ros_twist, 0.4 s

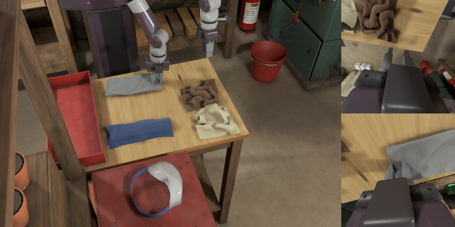R 408 132 814, -2 -9 -100, -8 -99 9, 22. L 449 348 957, 3 0 -100, -100 0 -3, 31. Base. Camera 1572 -67 1874, -66 15 -74, 24 97 -3

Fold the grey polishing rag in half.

right_twist: {linear: {x: -0.001, y: -0.009, z: 0.000}, angular: {x: 0.00, y: 0.00, z: 0.00}}
right_gripper: {position: 0.016}
left_twist: {linear: {x: 0.000, y: 0.000, z: 0.000}, angular: {x: 0.00, y: 0.00, z: 0.00}}
left_gripper: {position: 0.031}
cmd_vel: {linear: {x: 0.000, y: 0.000}, angular: {z: 0.000}}
